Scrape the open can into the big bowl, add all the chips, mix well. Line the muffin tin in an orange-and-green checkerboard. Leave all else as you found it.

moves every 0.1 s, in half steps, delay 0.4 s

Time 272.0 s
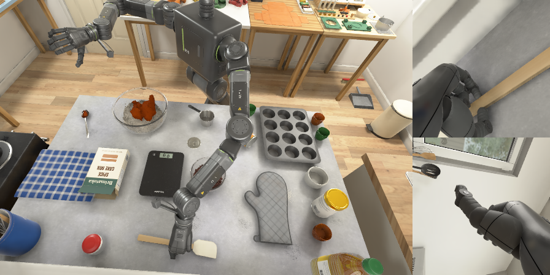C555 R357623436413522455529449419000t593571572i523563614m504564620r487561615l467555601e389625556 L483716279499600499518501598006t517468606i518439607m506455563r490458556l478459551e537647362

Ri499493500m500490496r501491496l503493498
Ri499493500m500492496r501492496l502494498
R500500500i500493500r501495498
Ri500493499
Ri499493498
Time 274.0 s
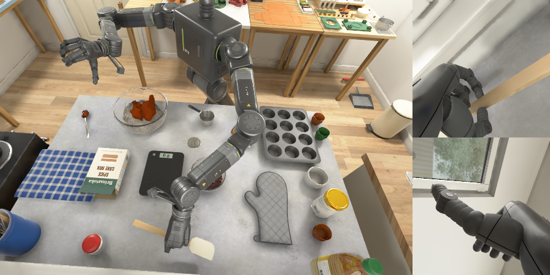C555 R385613403421505439542432440000t608548565i520537612m505543612r490540609l472542600e383635518 L479695285497600502523499597005t517467606i521440608m506455563r490457556l478459551e547637360

R566476427482488502500e537518408 L439434582509526511500
R544484453487492502500 L440436581510526512500
R518494484 L437434581510524512500
L437432581509524511500
L435434584509526511500t502491495i499512493
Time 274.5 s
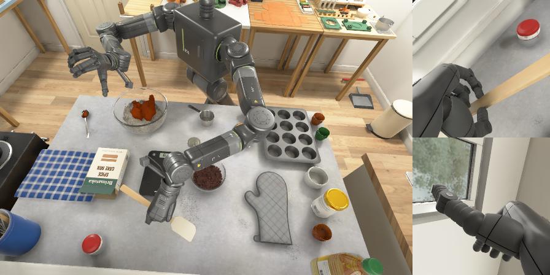C555 R402607381428493431549425456000t608548565i520537612m505543612r490540609l472542600e390640494 L464679304488599510543496590005t517467606i521440608m506455563r490457556l478459551e550632360

L437434581510526512500
L439436580510526512500
L441436580510524512500e467484497
L440436581509524511500
L437434581509524511500
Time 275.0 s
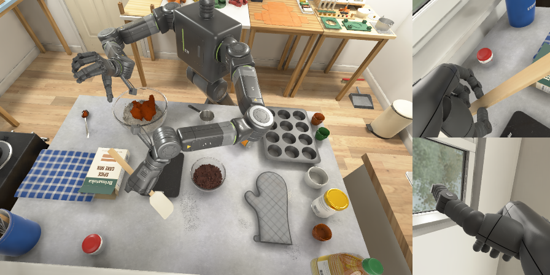C555 R405606377429490430551424460000t608548565i520537612m505543612r490540609l472542600e392641491 L448664324482596521562494578005t517468607i519440608m506455563r490457556l478459551e545630359

R500496506 L437434581507524513500
L439436580509526514500
L439436580510526512500
L439436580509524511500
L441440577509522511500e441480507
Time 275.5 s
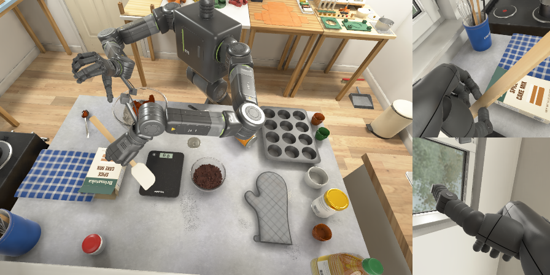C555 R406606377429490430551424460000t608548565i520537612m505543612r490540609l472542600e392641491 L433648344479592533577495563005t518468607i518440608m506455563r490457556l478459551e535627359

L463460551504514507500
L485482522502506504500
hold
hold
hold
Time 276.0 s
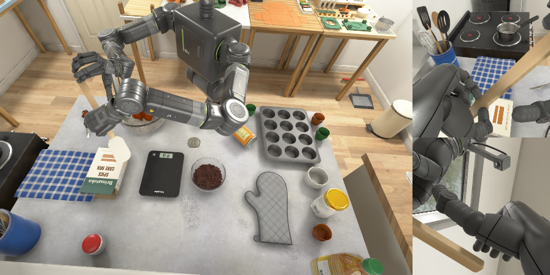C555 R406606377429490430551424460000t608548565i520537612m505543612r490540609l472542600e392641491 L418634363478587544589499546005t518468607i518440608m506455563r490457556l478459551e523623360

hold
L500496506
R497498509 L499496507
hold
L500496506
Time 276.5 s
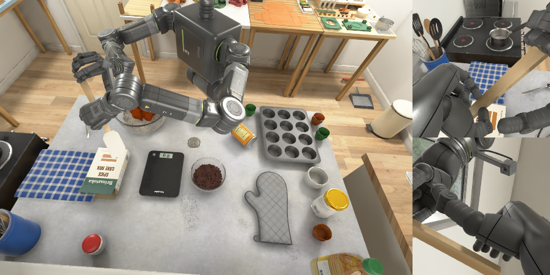C555 R406606377429490430551424460000t608548565i520537612m505543612r490540609l472542600e392641491 L418633364477587545589500545005t518468607i518440608m506455563r490457556l478459551e522623361

hold
hold
hold
R483522492511496500500
R468546481521494498500 Lt500490494
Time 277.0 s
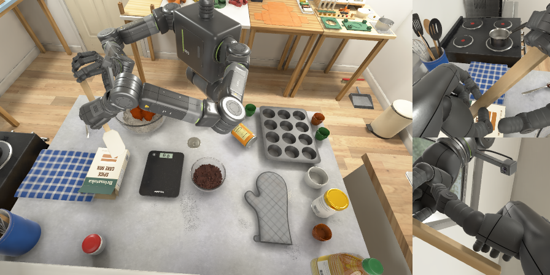C555 R405606377429490430551424460000t608548565i520537612m505543612r490540609l472542600e391641491 L418633364477587545589500545005t518468607i518440608m506455563r490457556l478459551e522623361

R464556477524494498500e493490513
R473548480517494497500e497494506
R485534483510496498500
R493528487
R498514493
hold
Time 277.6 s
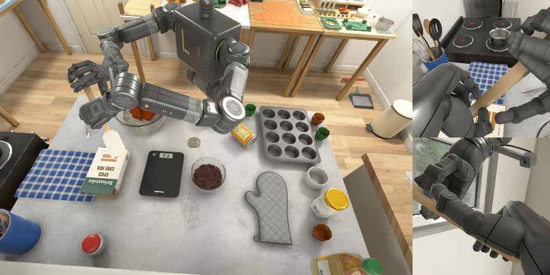C555 R400616373432500427552429452000t608548565i520537612m505543612r490540609l472542600e390639493 L417632364477587545589500545005t518468607i518440608m506455563r490457556l478459551e522623361

hold
R502496504
hold
Ri500498496m498490490r501490490l504492493
Ri500496495
Ri500497495m499490490r501491490l503492492
Ri499498496m501492489r501492489l503493492
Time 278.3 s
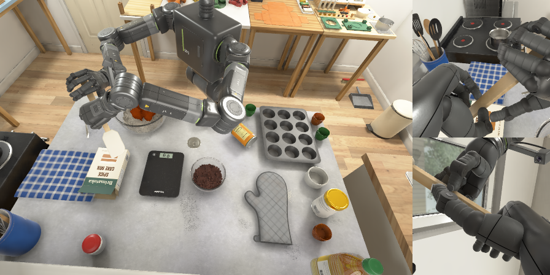C555 R399620370433502426552430451000t608548565i520537612m505543612r490540609l472542600e391641492 L418633364477587545589500545005t518468607i518440608m506455563r490457556l478459551e523623361

Ri499498496m502492489r501493489l503493491
Ri499499496m502495490r501494490l503494492 Lt499490495
Ri499499496m501498493r501497492l501497493
Ri499499496m500500495r500499494l500499495
Ri500499496m500501495r500500495l500500496
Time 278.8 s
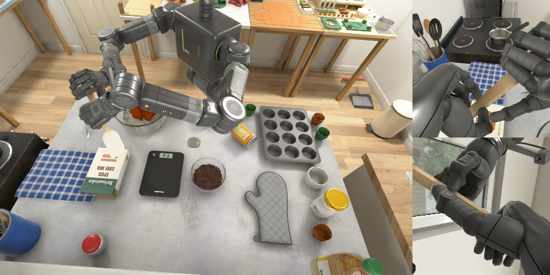C555 R399620370433502426552430451000t608548565i520532604m504528596r491525591l478529587e391641492 L418633364477587545589500545005t518468607i518440608m506455563r490457556l478459551e523623361

Ri500499496m500501495r500501496l500500496
Ri500499496m500501495r500501496l500500496
Ri500500496m500501495r500501496l500500496
Ri500500496m500501496r500501496l500500496
Ri500500496m500502496r500502496l500501496
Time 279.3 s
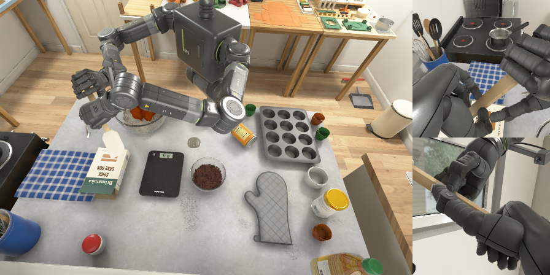C555 R399620370433502426552430451000t608548565i519530597m505527585r492523581l479526577e391641492 L418633364477587545589500545005t517468607i518440608m506455563r490457556l478459551e523623361

Ri500500496m500502496r500502496l500501496
Ri500500496m500502496r500502496l500501497
R500496503i500500496m500502496r500502496l500501496
Ri500500496m500502496r500502496
Ri500500496m500502496r499502496l500501497
Ri500501496m500502496r499502497l500502497
Ri500501496m500503497r499502497l500502497
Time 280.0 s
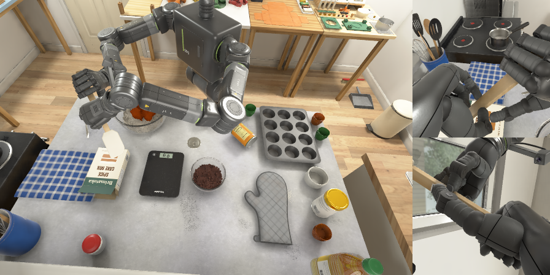C555 R399620370433502426552430451000t608548565i519530587m505531575r492527570l479528568e391641492 L418633364477587545589500545005t517468607i518440608m506455563r490457556l478459551e523623361

Rt494511505i502511500m500515498r497514498l495509495
Rt477531512i503521494r497516498l492515493
Rt457545513i503515485
Ri501501500m500501501r500501501l498501501
Ri501500499m500501500r500500501l500500501
R501486501i500500499
Ri500500498m500500499r500501499l500501500 Lt499492497
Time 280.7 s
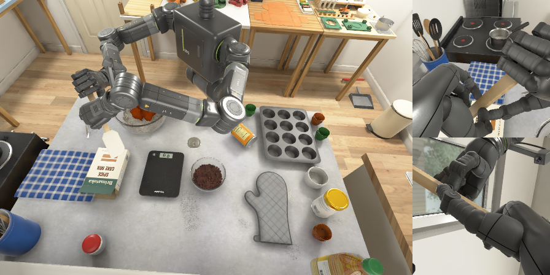C555 R398620370433502426552430451000t600564573i521545578m505546569r488543564l472541558e391641493 L418632364477587545589500545006t517468607i518440608m506455563r490457556l478459551e523622360

Ri500500497m500500498l500501500 Li503514492
hold
Ri500499497m500500497r500500498l500500499
Ri500499497m500500497
Rr500500498
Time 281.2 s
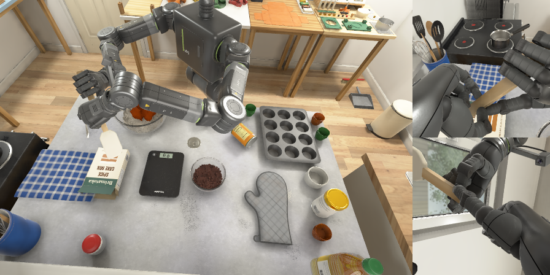C555 R399621371434502425554432450000t590577577i522547575m505547568r488544565l472541559e390641493 L418631363476586545589501545005t517467605i518439608m506455563r490457556l478459551e523622361

Rm500500497r500500498l500500499
Ri500499497r500500498
Rm500500497r500500498
Rm500501497r500500498l500500499
Ri500499497r500500498 Lt500496499i501507497
Rm500501498r500500498l499500499 Lt500500501i500501500
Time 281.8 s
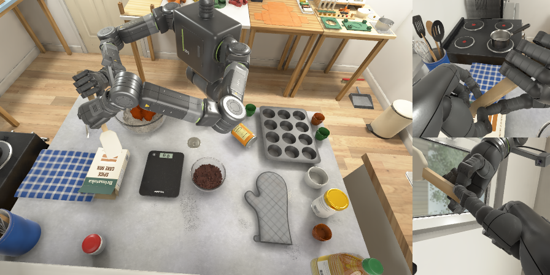C555 R399621371434502425554432450000t590577577i523548574m505547564r488544562l472540557e390641494 L418631363477586545589501545005t517467605i519439608m506455563r490457556l478459551e523622361

Rm500501497r500500498l499500499 Lt500501500i500499500
Ri500499497r500501498l500500499 Lt500503501i500499500
Rr500501498 Lt500504502i500499500
Rm500501497l500500499 Lt500505503i500498500
Ri500500497r499501498 Lt500511504i499492499m500501504r500501504l500500502
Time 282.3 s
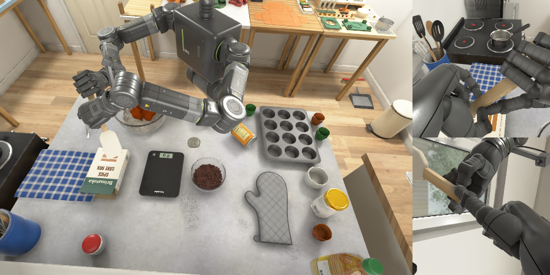C555 R398621371434502425554432450000t590577577i523547573m505548561r488543559l472539556e390641493 L418631363477586545589501545005t517466604i519438608m506455563r490457556l478459551e523622361

Rl500500499 Lt497520506i497486498m500501507r500501503l500501503
Ri500500497m500501497r500501498l500500499 Lt499521505m500502507r500502507l501502506
Rt479513503r500501498 Lt499517503i498495499m500500506r500501504
Ri500500497l500500499 Lt501503500m500500504l500500503
Ri500500497m500501497r500501498 Lt500496499i500501501r500500502l500500502
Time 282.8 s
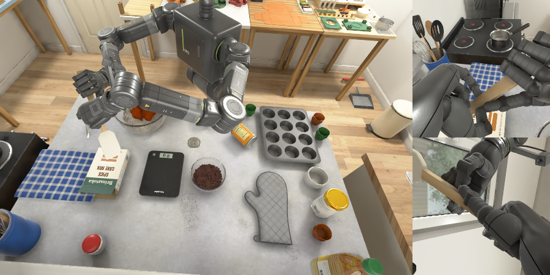C555 R398621371434502425554432451000t585583577i523547571m505547559r488544556l472538555e390641494 L418631363477586545589501545013t516471602i518430608m506456565r490458558l478459552e523622361

Rl500500499 Lm500499503r500500502
Ri500500497r500501498 Lm500499503r500500502
Rm500501497r500501498l500500499 Lt501499500m500499503r500500502l500500501
Ri500500497
Ri500500497r500501498l500500499
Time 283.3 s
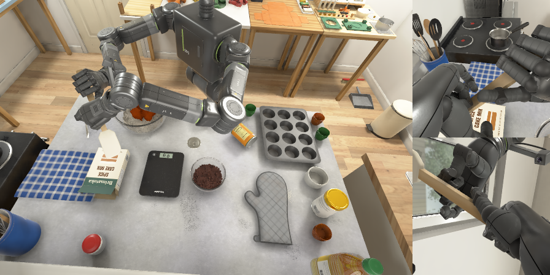C555 R399620370433502426552430451000t569595577i523546568m506546557r488544554l472538553e391641492 L418633364477587545589500545031t515485607i516422607m506457573r490459563l478460558e523623361

Rm500501497
Ri500500497r500501498l500500499
L501496501
Ri500500497r500501498l500500499 L505480494
L511458483m500500499
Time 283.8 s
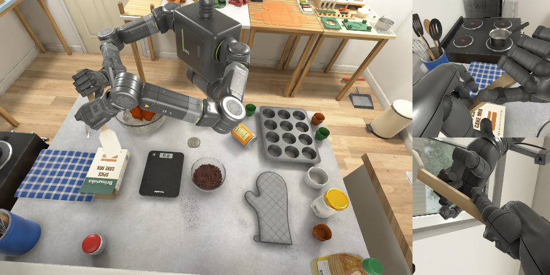C555 R399620370433502426552430451000t568595577i523545566m506545555r488543553l472537552e391641492 L418633364477587545589500545029t516484607i516422608m506456575r490459566l478461559e523623361

Ri500500497l500500499 L518434473
Rr499501498 L524426465500502500500
Ri500500497l500500499 L544444459493506499500
L564480459487512496500
Rr500501498l500500499 L580524465481516496500
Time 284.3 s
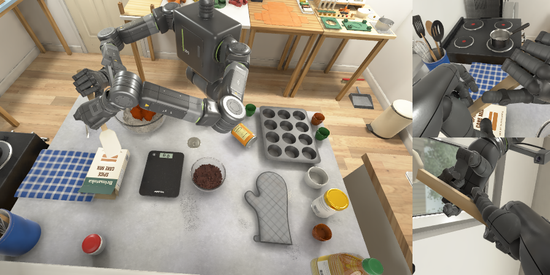C555 R399620370433502426552430451000t568595577i522545565m506545554r488543551l472537551e391641492 L419628362477587545589500545029t516484607i516422608m506456575r490459566l478461559e522620361

Ri500500497 L584552472480520495500
L584568478477520495500
Rr500501498l500500499 L583568479477520495500
Ri500500497 L581568481479520496500e576526501
L581568481480520495500e579520506
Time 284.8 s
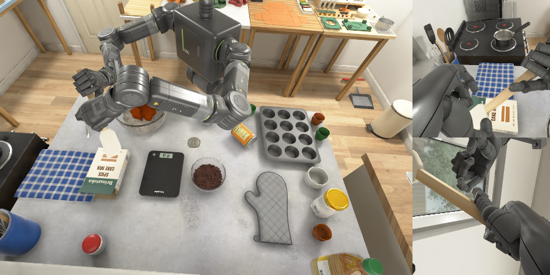C555 R399620370433502426552430451000t568596577i522544564m506545554r487543550l472537549e391641492 L433623352482591538593502537029t516484607i516422608m506456575r490459566l478461559e531620359

Rr500501498l500500499 L583568479479520494500
L583568479477520495500
L583568479479520496500
Ri500500497r500501498l500501499 L586570479479520496500
L583568479479520494500
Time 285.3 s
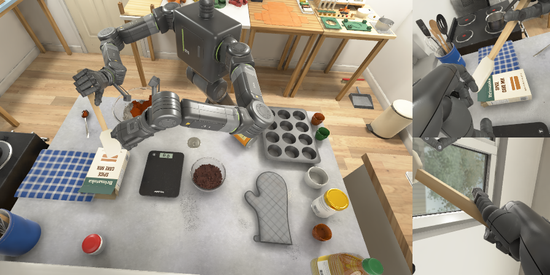C555 R399620370433502426552430451000t567596577i522544563m506545554r487542549l472536548e391641492 L453641345491597523598504520029t516484607i516422608m506456575r490459566l478461559e551626360

L583568479479520494500
Rr500501498 L581568481479520494500
Rl500501499 L577564482480520495500
L552542489486514498500
L523516497
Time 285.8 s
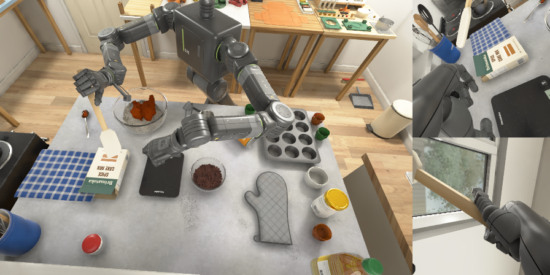C555 R399620370433502426552430451000t567596577i522543563m506545554r488542548l472537547e391641492 L474659338498600505600502502029t516484607i516422608m506456575r490459566l478461559e569630365

Rr500501498
hold
hold
B498498504
B492493514
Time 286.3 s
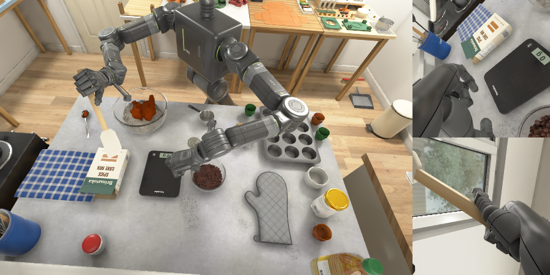C555 R399619370433502426552430451000t567596577i522543563m506545554r488542548l472538547e391641492 L487670334500600494600500491029t516484607i516423608m506456575r490459566l478461559e578629369

B484484529
B476476545
B469469557
B464463567
B461458573
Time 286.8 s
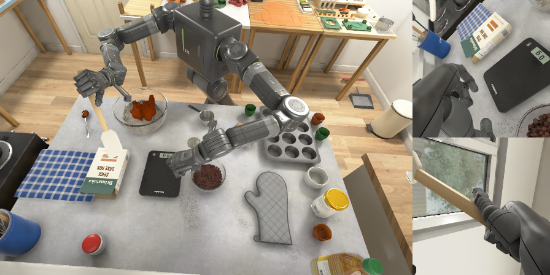C555 R402620369435502424553430452000t567596577i522543563m506545554r488542547l472538547e391641493 L491670335500600495600499494029t516484607i516422608m506456575r490459566l478461559e583629376

B461458576
B462459574
B464462569
B468467560
B474473549
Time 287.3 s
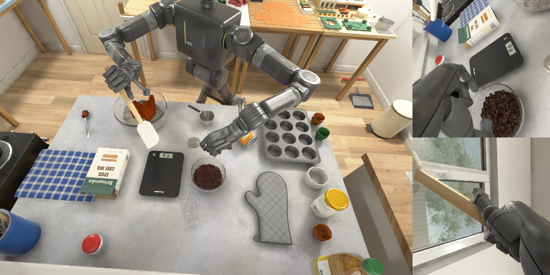C555 R430619376453502412562430466000t567596577i522543563m506545554r488542547l472538547e392641492 L525669363501600494599500516029t516484607i516423608m506456575r490459566l478461559e606629424

B482481535
B490490519
hold
hold
hold
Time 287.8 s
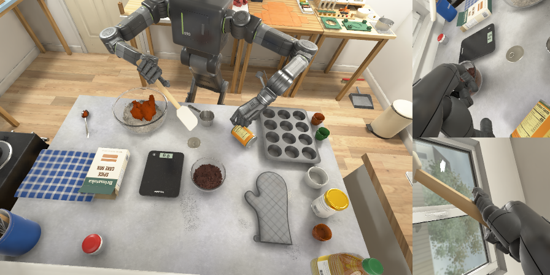C555 R455619387474501404568430480000t567596577i522543563m506545554r488542547l472538547e393641491 L550669394502600494593500537029t516484607i516423608m506456575r490459566l478461559e615629468

hold
hold
hold
hold
hold
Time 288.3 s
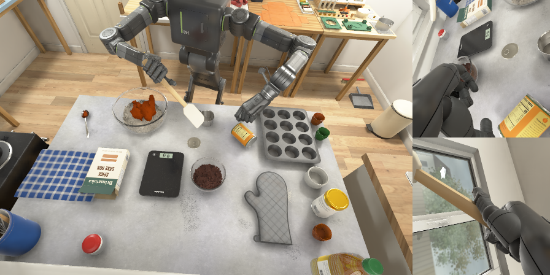C555 R458620386476502403569430481000t567596577i522543563m506545554r488542547l472538547e393641491 L553670396503600495592500539029t516484607i516422608m506456575r490459566l478461559e616629470

hold
L499498501
hold
Lt500500501i500499502
L499496504t501504508i500493510m499500511r500500503l501501501
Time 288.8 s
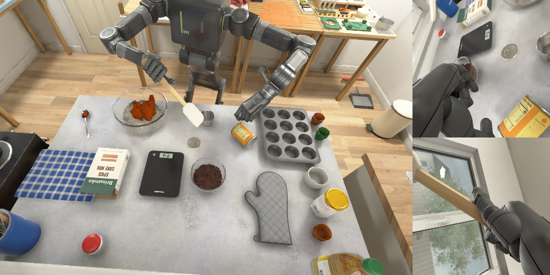C555 R457620387476502403569430481000t567596577i522543563m506545554r488542547l472538547e393641491 L552669397503600495592500539029t516484607i516423608m506456575r490459566l478461559e616629470

Lt501514515i502483516m498491532r499500525l502504513
Lt498523514i504478513m498462546r497475550l499491538
Lt498522507i504484506m498441536r495444550l494460547
Lt499513502i503494501m500449517r498437528l492433526
Li502496499m501473502r501465507l494449506
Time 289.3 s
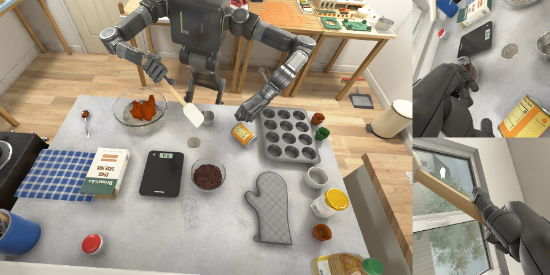C555 R457620387476502403569430481000t567596577i522543563m506545554r488542547l472538547e393641491 L552669397503600495592500539034t517486612i516417615m506457582r490460568l479461560e616629471

Lt500503499m500491499r502485498l499472493
Lr500493498
Ll500496498
L502504504500498500500t500499501i500502501m500501501r500498500l500499500
L510542512500490500500i500502501
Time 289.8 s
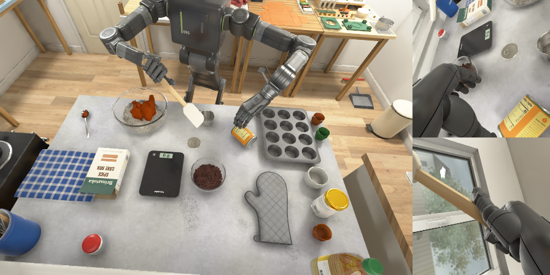C555 R457620387476502403569430481000t567596577i522543563m506545554r488542547l472538547e393641491 L552669396503600495592500539096t516511624i521396625m504396625r488400623l472401605e616629471

L520586519500480500500t500498501m500501500r500501500
L523612522500476500500
L520614519499480499500
L510610512
L503606506500496500500
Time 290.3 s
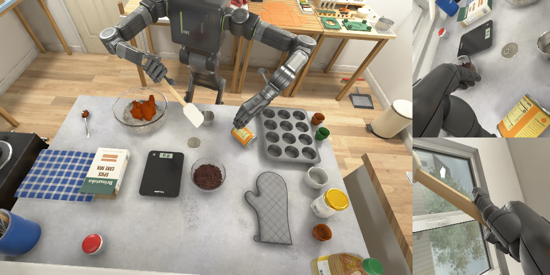C555 R457620387476502403569430481000t567596577i522543563m506545554r488542547l472538547e393641491 L554675397503600495590499543096t515511623i521396625m504395626r488394622l472398604e618629474

L497588503
L497566503
L499536504499500499500
hold
L500498503
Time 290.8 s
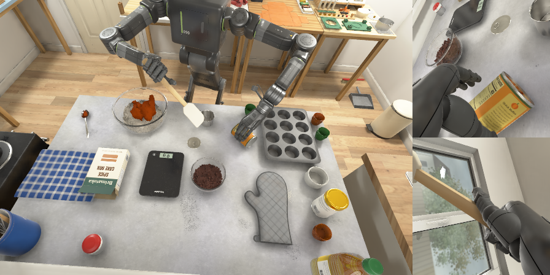C555 R457620387476502403569430481000t567596577i522543563m506545554r488542547l472538547e393641491 L557703400504600496585499553096t515510624i521396625m504395625r487395621l472398604e618633475

hold
hold
hold
hold
L499496501
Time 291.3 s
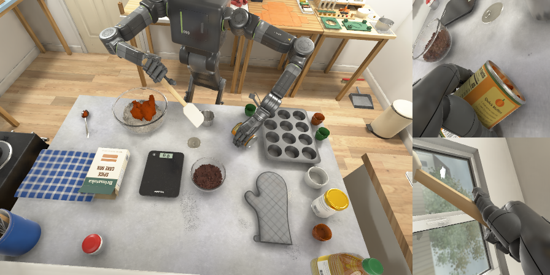C555 R457620387476502403569430481000t567596577i522543563m506545554r488542547l472538547e393641491 L557710400504600495585499553096t515510624i521396625m504395625r487395621l472398604e617634474

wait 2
Lt500495500i500505500m500506500r500506500l500505503
L497496503t500489500i500511500m500512500r500512500l500510504
Lt500487500i500512500m500513500r500513500l500511504
Lt500487500i500512500m500512500r500512500l500511502
Lt499487500i500513500m500512500r500513500l499498499
Lt499501500i500512500m500512500r500512500
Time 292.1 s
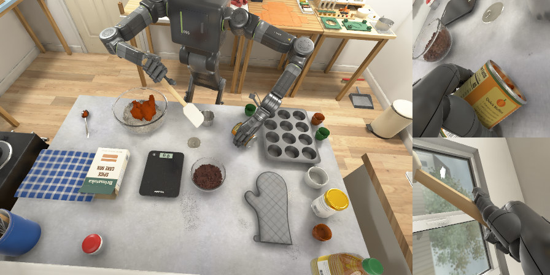C555 R457620387476502403569430481000t567596577i522543563m506545554r488542547l472538547e393641491 L557710400504600495585499553092t515507624i521400626m504399625r487399621l473402606e617634474

Li500499500m500512500r500512500
Lt501490500i500502500m500499500r500501500l500503501
Lt501470499i500507500m500499500r500501500l500505501
Lt502457493i500518498m500503498r500502500
Lt502460492i499521498m501509498l500503501
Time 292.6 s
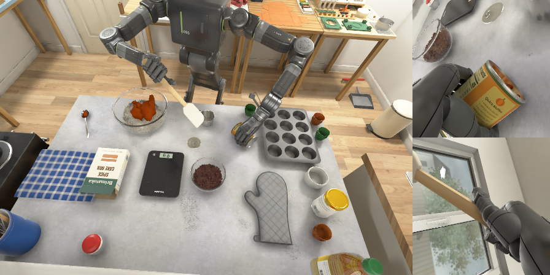C555 R457620387476502403569430481000t567596577i522543563m506545554r488542547l472538547e393641491 L557710400504600495585499553066t515498624i521416625m504418625r487418622l472409608e617634474

Lt502461492i499523498m501512498r501505499l500503501
Lt502461491
Li500523497m500512498l501501500
Lm500512498l501501500
hold
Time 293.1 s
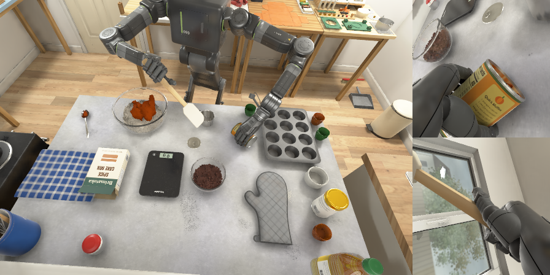C555 R457620387476502403569430481000t567596577i522543563m506545554r488542547l472538547e393641491 L557710400504600495585499553060t516490624i521414625m504416625r487416622l472413609e617634474

hold
hold
hold
hold
R464510529497500492500 L499478501
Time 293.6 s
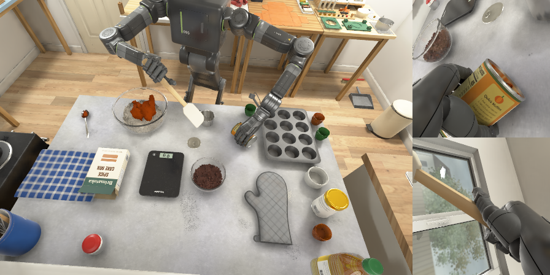C555 R457620387476502403569430481000t567596577i522543563m506545554r488542547l472538547e393641491 L557710400504600495585499553059t517490624i521415624m504417625r488416621l472414609e617634474

R431522553494502483500 L499456501
R406530571494502478500e440550575 L497422503
R406528573494502478500e444544579 L492400506
R409528571492502479500e449536581 L475394506501498499500
R413532569492502479500e454534583 L452404507504496496500
R411530568492502479500e457526586 L421422511507494493500
R409532568494502478500e460522592 L398438511507492490500
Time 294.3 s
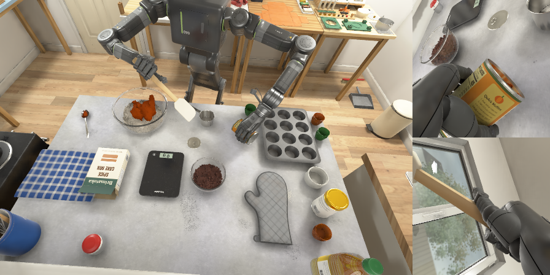C555 R442625398475502403559421483000t567596577i522543563m506545554r488542547l472538547e382649504 L557697400504600495585499553059t516490624i521415624m504417625r488416621l472414609e619631476

R409530568492502476500e464514590 L386450516508490488500
R407530569492502476500i500500497 L382450515508490488500e432516417
R410530569492502479500 L384450518508490488500t502460491i499524498m500513498e423510416
R411530568492502479500 L386450516507490490500e417502419
R411530568492502479500 L387452517507490490500e403498419
